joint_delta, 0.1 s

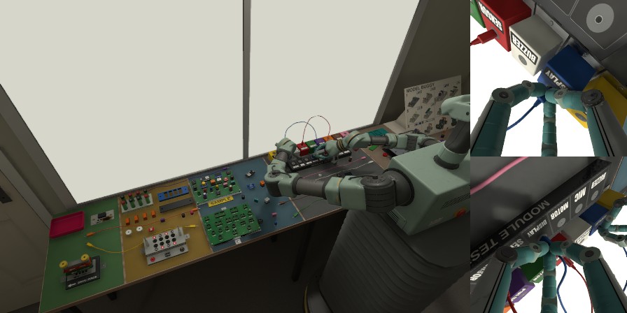R joints 57 24 -76 97 52 -64 56, 592 12 58, 55 44 -71, 58 42 70, 3, tips 0 -9 145, 8 6 145, -8 6 145. L joints 60 37 -74 81 62 -45 35, 690 163 65, 64 -35 -68, -61 31 -73, 5, tips 0 4 139, 12 -5 144, -13 -6 144. Torso joints 427. Base. Camera -338 821 1099, 70 -25 -67, -35 -94 -2

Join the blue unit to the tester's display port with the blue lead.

R503500499504506493503524t500488502i512505502m487505501 L501501501503499497503505t500503500i501498500m499498500 B500500500
